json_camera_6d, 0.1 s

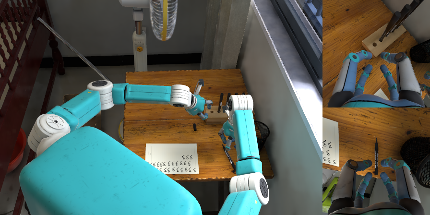R 266 138 1278, 0 69 72, 88 35 -33, 30, tips 0 -21 123, 22 0 123, 0 22 123, -22 0 123. L 174 9 1365, 51 23 83, 82 -43 -39, 30, tips 0 22 123, 21 0 123, 0 -21 123, -22 0 123. Base. Camera 1773, 0 -68 -73
{"right": {"position": [0.266, 0.138, 1.278], "rotation": [0.477, -0.634, 0.608, 0.879, 0.348, -0.326], "gripper": 0.030, "thumb": [0.000, -0.021, 0.123], "index": [0.022, 0.000, 0.123], "middle": [0.000, 0.022, 0.123], "ring": [-0.022, 0.000, 0.123]}, "left": {"position": [0.174, 0.009, 1.365], "rotation": [-0.262, -0.874, 0.410, 0.818, -0.427, -0.386], "gripper": 0.030, "thumb": [0.000, 0.022, 0.123], "index": [0.021, 0.000, 0.123], "middle": [0.000, -0.021, 0.123], "ring": [-0.022, 0.000, 0.123]}, "base": [0.000, 0.000, 0.000]}

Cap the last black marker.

{"right": {"position": [0.266, 0.138, 1.278], "rotation": [0.477, -0.634, 0.608, 0.879, 0.348, -0.326], "gripper": 0.030, "thumb": [0.000, -0.021, 0.123], "index": [0.022, 0.000, 0.123], "middle": [0.000, 0.022, 0.123], "ring": [-0.022, 0.000, 0.123]}, "left": {"position": [0.165, 0.017, 1.368], "rotation": [-0.378, -0.778, 0.502, 0.855, -0.501, -0.133], "gripper": 0.030, "thumb": [0.000, 0.022, 0.123], "index": [0.022, 0.000, 0.123], "middle": [0.000, -0.022, 0.123], "ring": [-0.022, 0.000, 0.123]}, "base": [0.000, 0.000, 0.000]}
